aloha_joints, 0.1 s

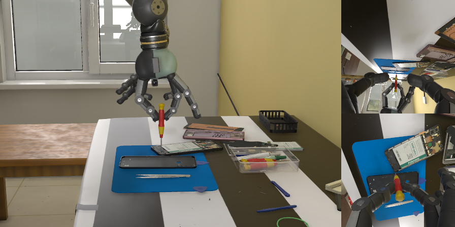R joints 103 -9 -127 114 -53 -8 -151, 351 37 801, 10 -1 -99, 99 -1 10, 5, tips 0 -13 144, 23 78 145, 0 10 146, -23 78 145. L joints 73 81 -115 112 -31 24 -64, 348 270 788, 0 -71 -71, 100 0 0, 29, tips 0 24 129, 23 -102 129, 0 -23 131, -23 -103 129. Torso joints 724. Base. Camera 321 -1054 1051, 4 97 -22, 100 -4 0
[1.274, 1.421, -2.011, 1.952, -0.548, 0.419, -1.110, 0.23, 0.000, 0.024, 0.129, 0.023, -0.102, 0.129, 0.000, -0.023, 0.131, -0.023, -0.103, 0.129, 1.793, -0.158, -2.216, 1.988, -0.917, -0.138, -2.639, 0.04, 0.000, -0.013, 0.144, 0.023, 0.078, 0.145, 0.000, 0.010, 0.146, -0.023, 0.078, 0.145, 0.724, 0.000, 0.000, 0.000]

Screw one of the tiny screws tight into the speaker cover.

[1.275, 1.422, -2.011, 1.952, -0.549, 0.420, -1.110, 0.23, 0.000, 0.024, 0.129, 0.023, -0.102, 0.130, 0.000, -0.023, 0.131, -0.023, -0.103, 0.129, 1.732, -0.156, -2.159, 1.946, -1.034, -0.121, -2.157, 0.00, 0.000, 0.006, 0.135, 0.023, 0.078, 0.145, 0.000, -0.018, 0.129, -0.023, 0.078, 0.145, 0.724, 0.000, 0.000, 0.000]
